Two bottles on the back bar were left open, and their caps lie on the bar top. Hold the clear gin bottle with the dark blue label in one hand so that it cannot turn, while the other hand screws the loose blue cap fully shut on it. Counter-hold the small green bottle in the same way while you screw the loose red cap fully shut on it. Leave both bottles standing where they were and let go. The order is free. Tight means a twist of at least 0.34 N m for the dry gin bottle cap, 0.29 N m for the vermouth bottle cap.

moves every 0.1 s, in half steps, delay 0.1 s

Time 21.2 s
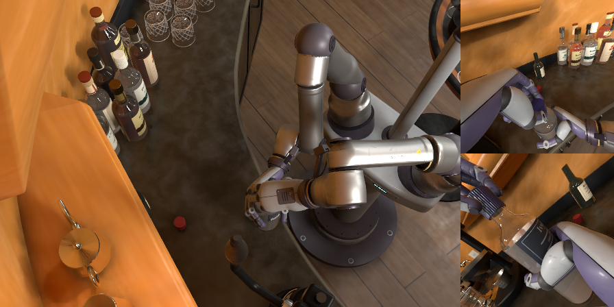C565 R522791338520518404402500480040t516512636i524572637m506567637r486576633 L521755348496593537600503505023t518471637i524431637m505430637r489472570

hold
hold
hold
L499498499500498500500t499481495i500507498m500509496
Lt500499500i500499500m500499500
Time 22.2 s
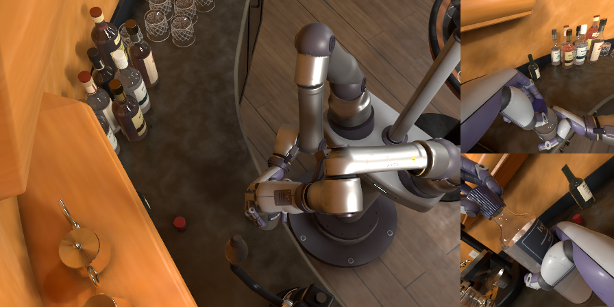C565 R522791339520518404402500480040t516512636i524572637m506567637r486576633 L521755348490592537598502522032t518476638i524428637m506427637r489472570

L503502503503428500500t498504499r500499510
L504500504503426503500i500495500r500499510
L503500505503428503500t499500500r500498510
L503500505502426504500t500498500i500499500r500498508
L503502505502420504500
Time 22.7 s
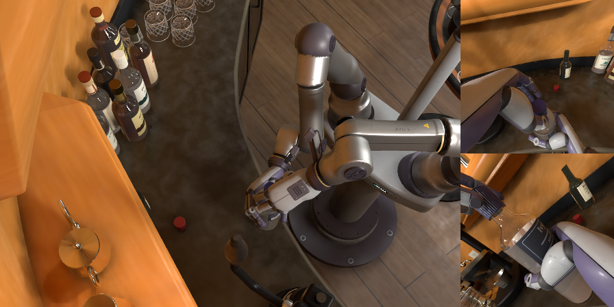C565 R522791338520518403402500480040t516512636i524572637m506567637r486576633 L521755348469591528568501573042t517479637i525421637m506420637r489471584

L502502507500414506500r500499503
L500502506500412506500
L500500506500412506500
L499500507499412504500
L499502507499416504500
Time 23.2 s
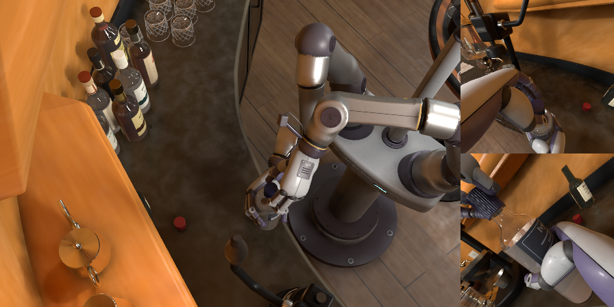C565 R522791339519518403402500480040t516512636i524572637m506567637r486576633 L521755348452588497494500600041t517477637i525420637m505420637r489469588

L499504507497428503500
L500504506499446501500
L500504503500472500500
hold
L501500499499498499500
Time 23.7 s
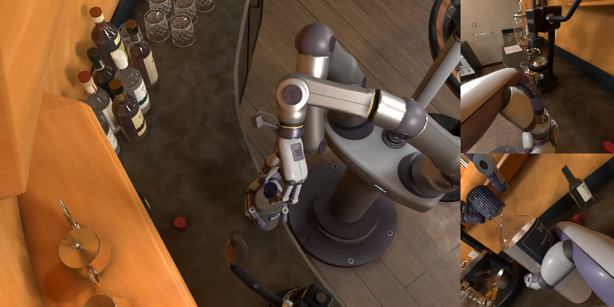C565 R522791338519518403402500480040t516512636i524572637m506567637r486576633 L521756348457587475449499586041t517477637i525420637m506420637r489469588

hold
hold
L503502503500502500500t500496500i500502500m500503500
Rt502529496i499486496r500494499 L504502504t500495500i500504500m500504500
L503500503500502500500
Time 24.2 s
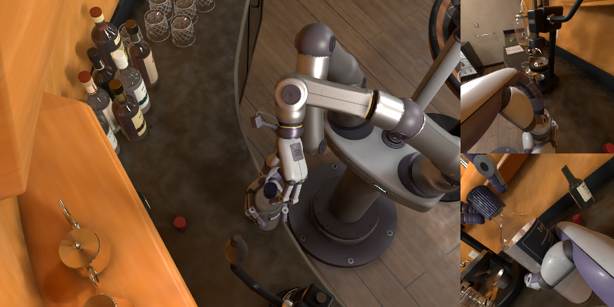C565 R522791339519518403402500480040t516512636i524572637m505567637r486576633 L522756348457587474449500586036t517474637i525422637m505422637r489469588

L500500500t500496500i500503500m500504500
L500500500500502500500t500496500i500503500m500504500
L500500500500504500500i500503500m500504500
L500500500500504500500t499502500i500503500m500499500
L501500499500506500500i500503500
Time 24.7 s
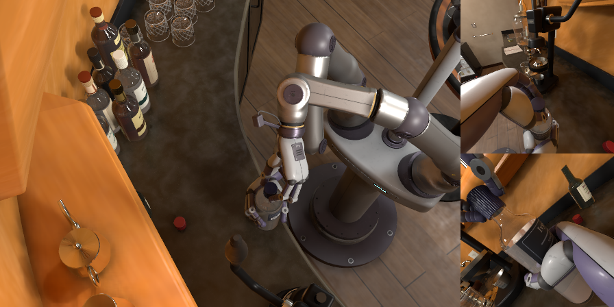C565 R522791339519518403402500480039t516513636i524572637m506567637r486576633 L522756349456587475451500587029t517471637i524427637m506426638r489469588

L500500497500518500500i500503500m500499500
L500500497500532500500i500504500
L501500496501548501500
L501500496503558500500t501493499i500501500m500502500
L503498494501562499500t502481495i500507497m500508497r500501496
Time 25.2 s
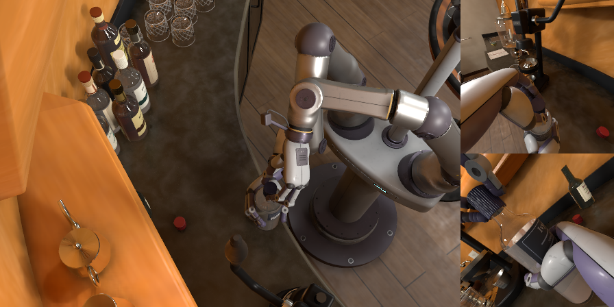C565 R522791339519518403402500480039t516513636i524572637m506567637r486576633 L521756348451587492484500599029t516473637i524430638m506425638r489469588

L501500496500566500500t503470490i499513495m500514494r500502495
L500498494501566501500t502467488i499516494m500516493r500501495
Rt501528497i500486497r500493498 L500498494501564501500t502469489r500501495
L500498494501562501500t501469488i499516494r500501495
L498498493503564500500m500516494r500501495
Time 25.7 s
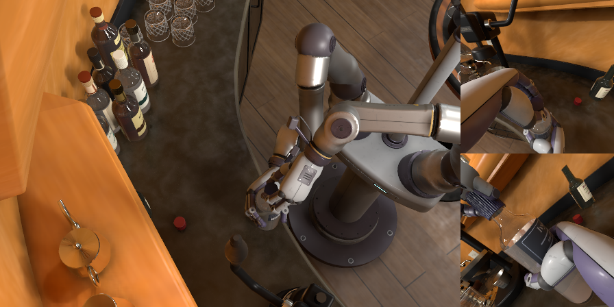C565 R522791338519518403402499480040t516513636i524572637m506567637r486576633 L521756349454587519538500593022t518468636i524431637m505427637r489471581

L498498493501564499500r500501495
L495498493500562500500r500501495
L495500493501562501500r500501495
L494500495501564501500i499516495r500500495
L493498496501566501500
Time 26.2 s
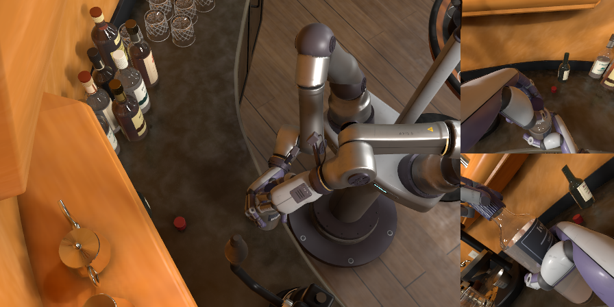C565 R522791338519518404402500480040t516513636i524573637m506567637r486576633 L521756348473587541583500556022t518468636i524432637m505428637r489473573

L494498497503564500500
R500500503 L494498497501556501500
L496498499501544501500
L499498499501526501500t499468488
hold
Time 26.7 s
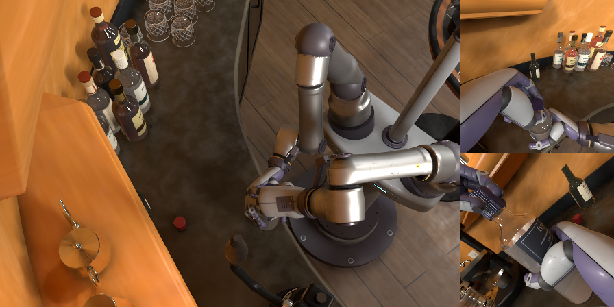C565 R522791338520518404402500480040t516513636i524573637m506567637r486576633 L521756349495587549599500510022t518469636i524433637m505428637r489472571

hold
hold
L500498497500498500500t499483495i499507497m500508497
Lt501500500i500499500m500501500
L499498499500496500500t500501500m500499500
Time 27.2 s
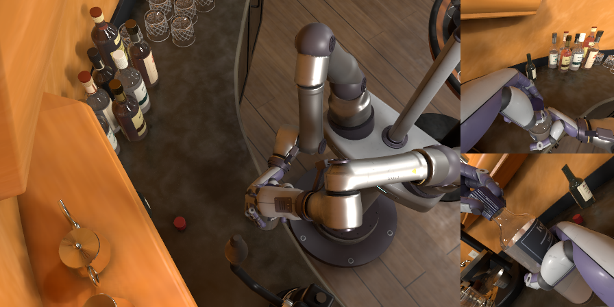C565 R522791338520518404402500480040t516513636i524573637m506567637r486576633 L521756349495587550600500509023t518469637i524432637m506427637r489472571

L499500499501492499500t500501500i500499500m500498500
L501500499500476500500t499500500i500498500m500498500
L504500498499458499500t500501499i500497500m500497500
L507500501499442499500t499506499i501490500m500493500r500500507
L504500501499436499500t498506499i501490500m500494500r500499510
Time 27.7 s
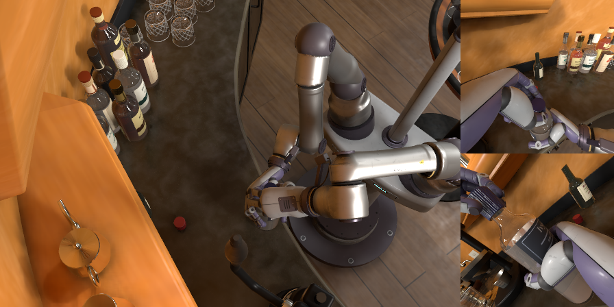C565 R522791338520517404402500480040t516513636i524573637m505567637r486576633 L521756348485587548595499533031t518474637i524428637m506424637r489472571

L507498504499432501500i501493500m500497500r500499512
L504500504499434501500t499501500r500498510
L503498508497434500500t500499500r500498507
Rt501528497i500485496r500494498 L502500507497428500500r500498504
L502500507497422500500r500499502
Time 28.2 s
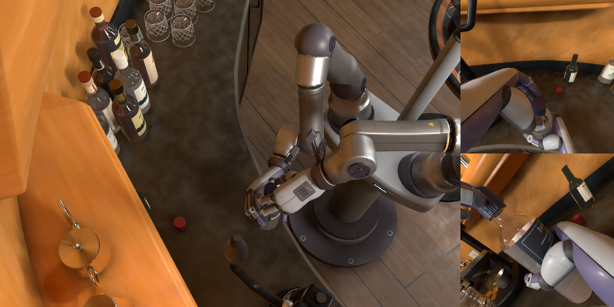C565 R522791339519517403402500480040t516513636i524572637m505567637r486576633 L522756348460587529558499582042t517478636i525419637m506420637r489470586

L502500507497416500500t500499501
L500500506497414500500
L500500506497414500500
L499500507499416499500
Ri500486497r499495499 L497500506499426499500
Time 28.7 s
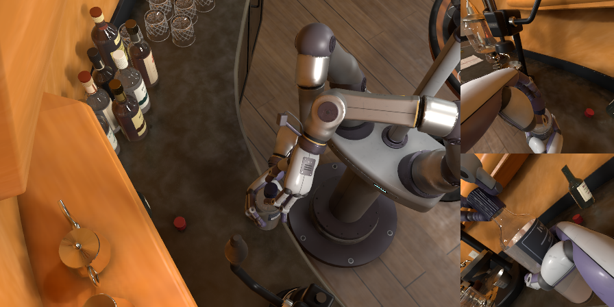C565 R522791338519517403402500480040t516513636i524572637m505567637r486576633 L522756348451586488476500597041t517477637i525419637m506420637r489470588

L497504506499438499500
L500504506500464497500
Ri500485496r499494499 L500504503500486497500
hold
L500504500
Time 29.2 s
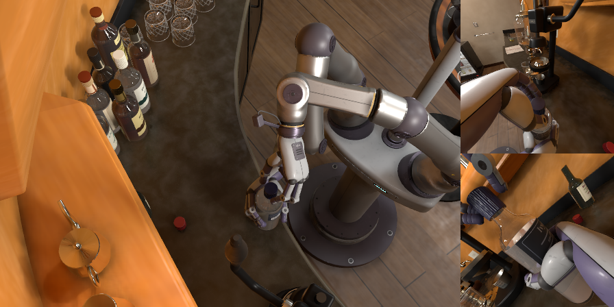C565 R522791338519517403402500480040t516513636i524572637m506567637r486576633 L522756348457586474449500586041t517477637i525419637m505420637r489470588

hold
Lt500498500m500501501
Lt500494500i500504501m500504501
L501500501500502500500i500504500m500505500
Lt500495500i500504500m500506500
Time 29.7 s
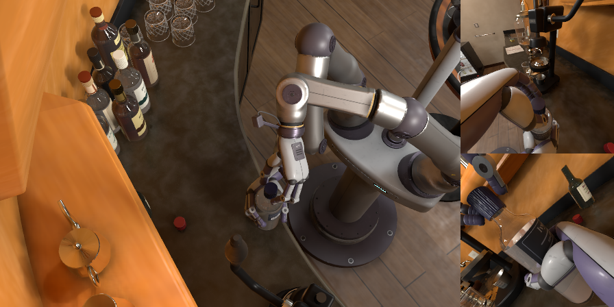C565 R522791339519518403402500480040t516513636i524572637m505567637r486576633 L522756349457587474449500586033t517473637i525422638m506423638r489470588

L500500500500502500500t500495500i499506500m500506500
Lt500495500m500505500
L500500500500502500500t500500499i500505500m500500499
L500500500500504500500t500495498i500502499m500504498
L500500500500506500500t501481495i499508498m500510496r500501497
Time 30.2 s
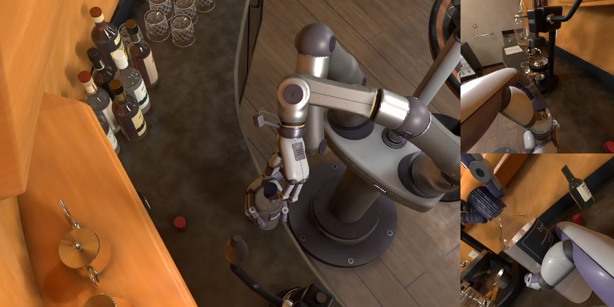C565 R522791339519518403402500480040t516513636i524572637m505567637r486576633 L522756349457587475451501587028t517471637i524427638m505426638r489470588

L500500497500516500500t502473492i499512496m500514495r500502495
Ri500486497r499494498 L501500496501530501500
L503498494503544500500r500501495
L501500496501558499500t501474491i499512497m500514495r500501495
Ri500485496r499495499 L501500496500564500500t502470489i499513496m500516494r500501495
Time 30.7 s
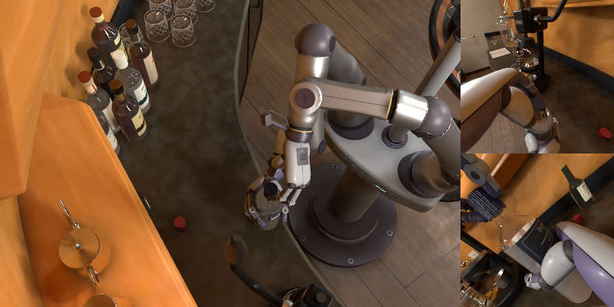C565 R522791338519517403402500480040t516513636i524573638m506567637r486576633 L522756348451587491482500598024t517469637i524429637m506427638r489472580

Ri500485496r499495499 L503500494501564501500t502467487i499515495m500517493r500501495
Ri500485496r499495499 L501500493501564501500t502466486i499516494m500518492r500501495
Ri500486496r499494499 L498500493501564501500r500501495
Ri500486496r499494499 L498500493503564500500r500500496
Ri500486497r499494499 L497500495503564500500
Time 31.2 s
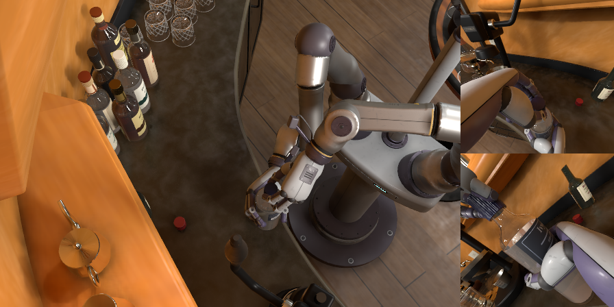C565 R522791338519518403402500480040t516513636i524572637m505567637r486576633 L522756348454587518536500593024t518469637i524429637m506428638r489473573

Rt502528497i500486497r499494498 L495502493501564501500i499515495r500499497
Ri500486497r499494498 L495502493501564501500
Ri500485496r499494498 L495500493500562500500
Ri500485496r499495499 L494500495501562499500
Ri500485496r499495499 L493502496503564500500
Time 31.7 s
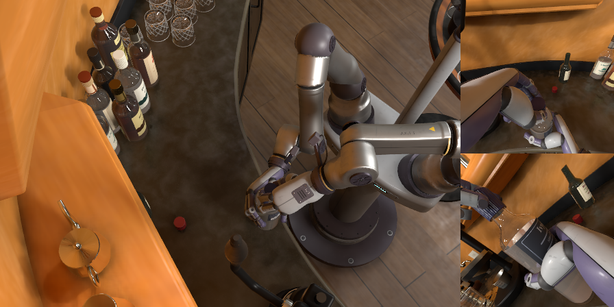C565 R522791338519518403402500480040t516513636i524573637m505567637r486576633 L522756348472587540582500557024t518469637i524429637m505428637r489472570

Ri500485496r499495499 L491500498501564501500
Ri500486497r499495499 L493500499501560501500
Ri500486497r499495499 L494500500501546501500
Ri500486496r499495499 L497500500503528500500
Ri500485496r499495499 L500500500503512500500
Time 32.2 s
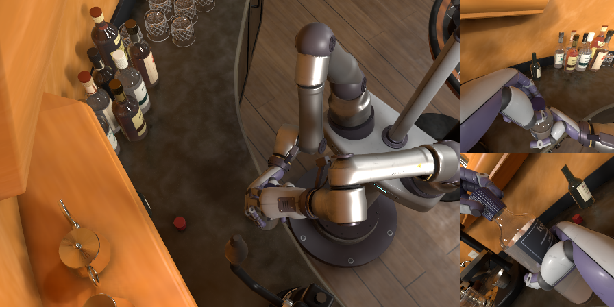C565 R522791339519518404402500480040t516513636i524573637m505567637r486576633 L521757348495587549599500510024t518469637i524429637m506428637r489472570

Ri500485496r499495499
Ri500486497r499495499 Lt500467487m500517493
Ri500486497r499495499 Lt500473491i499512497m500513495
Ri500486497r499495499 L499500499500498500500t500489497i500505499m500506498
Ri500485496r499495499 Lt500501500i500500499m500499500
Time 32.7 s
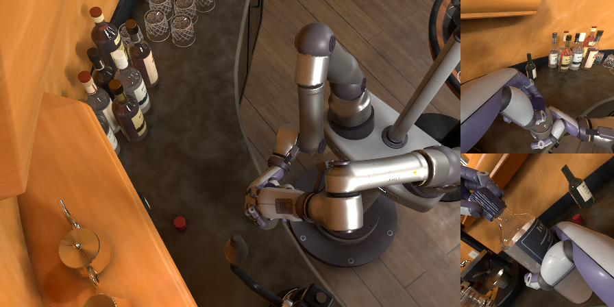C565 R522791339520518404402500480040t516513636i524573637m505567637r486576633 L521756348495587550600500509024t518469637i524429638m505428638r489472570

Ri500484496r499495499 L500500500500496500500i500499500
Ri500485496r499495499 L499500501500494500500t500501500i500498500m500498500
Rt501528496i500485496r499495499 L501500501500480500500t500501500i500498500m500498500
Ri500485496r499495499 L503500500500462497500t500503499i500496500m500495500r500500501
Ri500486497r499495499 L506500500499446499500t499506499i501494500m500494500r500499509
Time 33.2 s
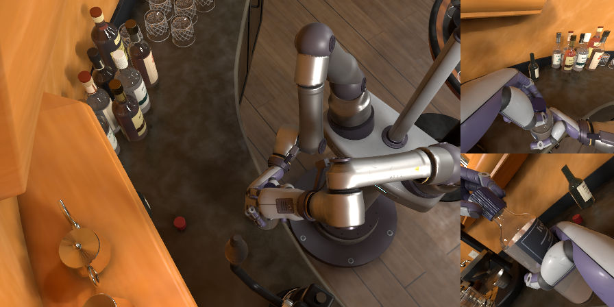C565 R522791339520518404402500480039t516513636i524572637m506567637r486577633 L521757348490586549598500521031t518473637i525426637m506425638r489472570

Rt501527497i500486497r499494499 L506502503497436500500t499506499r500499512
Ri500486497m500491496r499494499 L507500504499432501500t499503500i500497500r500499512
Ri500485496r499494499 L506500505499432501500t499500500r500498509
Ri500485496r499494499 L505498507497434500500i500499500r500498506
Ri500485496r499494498 L503498508497430500500
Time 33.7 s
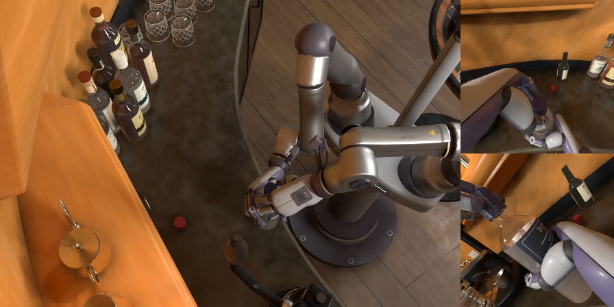C565 R522791339519517403402500480040t516513636i524572637m505567637r486576633 L522757348464587535569499572042t517478636i525420638m506420638r489470585

Ri500486497r499494498 L502500507499424501500
Ri500486497r499494499 L499498507499418501500r500500501
Ri500486497r499495499 L499498507497414500500
Ri500485496r499495499 L499500507497412500500
Ri500485496r499494499 L499500507499414499500
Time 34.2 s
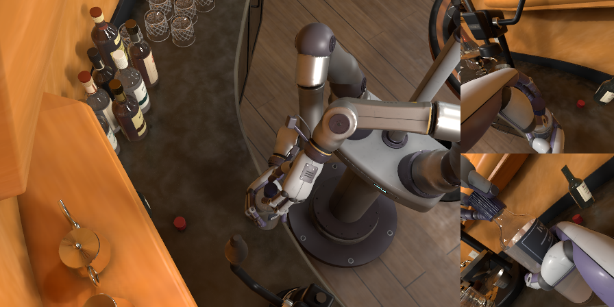C565 R522791339519517403402500480040t516513636i524573638m505567637r486576633 L522756349450586502503500600042t516478636i525420638m506420638r489470588

Ri500485496r499494499 L497502506499422499500
Ri500486497r499494499 L497502506499436499500
Ri500486497r499494498 L499504504500458497500
Ri500486497r499494498 L502504504500482497500
Ri500485496r499494498 L503502500
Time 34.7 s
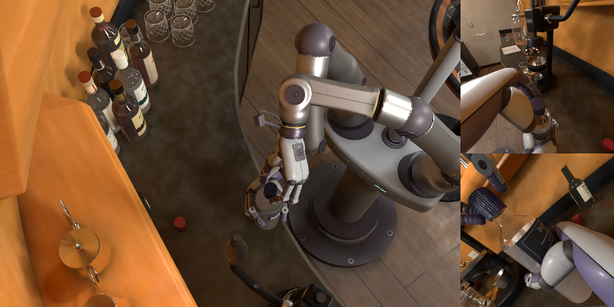C565 R522791339519518403402500480040t516513636i524573638m506567637r486576633 L522756349457587475449500586042t516478636i525420638m506420638r489470588

Rt502528497i500485496r499495499
Ri500485496r499495499 Li500499500
Ri500486497r499495499 Lt500496500i500504500m500505500
Ri500486497r499495499 L499500499500502500500
Ri500486497r499495499 Lm500505500
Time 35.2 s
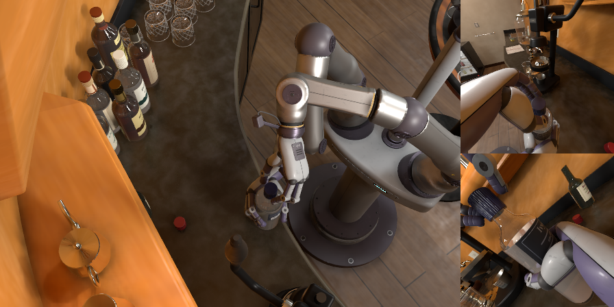C565 R522791339519517403402500480040t516513636i524573637m505567637r486576633 L522756349457587474448500586038t516476636i525421638m506422638r489470588

Ri500485496r499495499 L501500499500502500500t500497500i500504500m500505500
Ri500485496r499495499 L500500500500502500500i500504500m500505500
Ri500485496r499495499 L500500500500504500500t500497500i500504500m500502500
Ri500486496r499495499 Lt500497501i500504501m500499500
Ri500486497r499495499 L500500500500504500500t500502500i500504500
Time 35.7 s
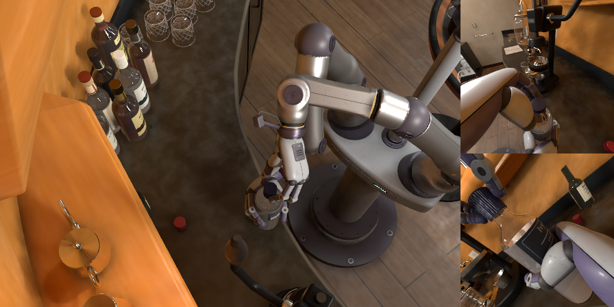C565 R522791339519517403402500480040t516513636i524572637m505567637r486576633 L522756348457587475451500587029t517473636i524427638m506427638r489470588

Ri500486497r499495499 L500500500500512500500t499500500i500500499m500502500
Ri500486497r499495499 L500500497500522500500t501486496i500506497m500509497r500500498
Ri500485496r499495499 L501500496500534500500t502476493i499511496m500513495r500502495
Ri500485496r499495499 L501500496501544501500t502479495i499510498m500511496
Ri500485496r499495499 L503500497501550501500t502477493i499511497m500512495r500501495
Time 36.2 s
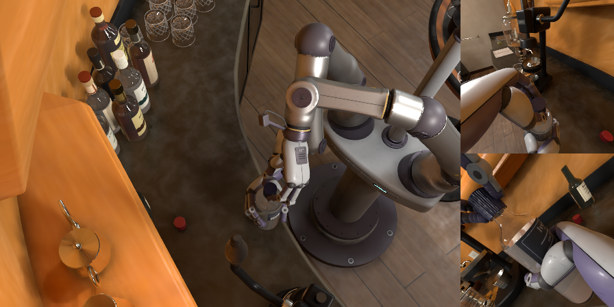C565 R522791339519517403402500480040t516513636i524572637m505567637r486576633 L522757348452587487474500597025t517471636i524429637m506428637r489471584

Ri500486496r499495499 L503500497500552500500t502476493i499512497m500513495r500501495
Ri500486497r499495499 L501500496501550499500t502473491i499514496m500514494r500501495
Ri500486497r499495499 L500500494503550500500t502469489i499516495m500516493r500501495
Ri500486497r499495499 L500500494501552501500t501471490i499514495m500514494r500501495
Ri500485496r499495499 L501500496501552501500t502469489i499515495m500515494r500501495
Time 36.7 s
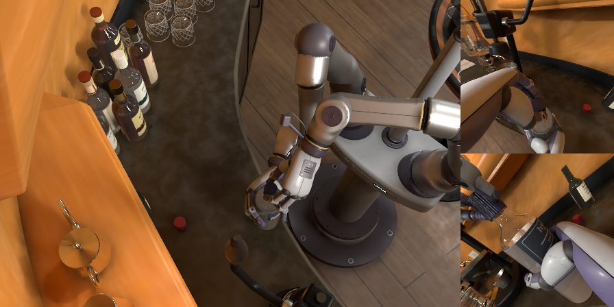C565 R522791339519517403402500480040t516513636i524573637m506567637r486576633 L522757348451587511522500597024t517470636i524430637m505429637r489472576

Ri500485496r499495499 L498500496503552500500t502468488m500516493r500500495
Ri500485496r499495499 L497502495501550499500
Ri500486496r499495499 L498502496500550500500r500499497
Ri500486496r499495499 L498502496501550501500
Ri500486497r499495499 L497502495503550500500
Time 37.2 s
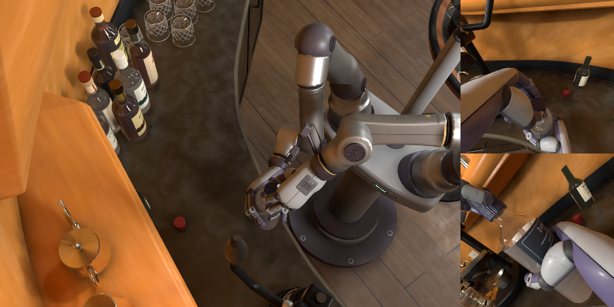C565 R522791339519517403402499480040t516513636i524572637m505567637r486576633 L522757348461587530562500579024t518470636i524430637m505429637r489472571

Ri500487497r499495499 L496502496501550499500
Ri500486497r499495499 L496502496501552499500
Ri500485496r499495499 L497502497501552499500
Ri500485496r499495499 L496502499501552499500
Ri500485496r499495499 L496500499501552499500t500468487i499516494
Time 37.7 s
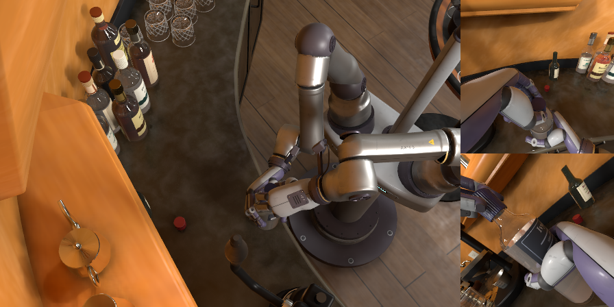C565 R522791338519518403402500480040t516513636i524572637m506567637r486576633 L522757348479587545591500542024t518470636i524430637m506429637r489472571

Ri500486496r499495499 L496500499501548501500
Ri500486496r499495499 L497500500501540501500
Ri500486497r499495499 L500500500501526499500
Ri500486497r499495499
Ri500486497r499495499
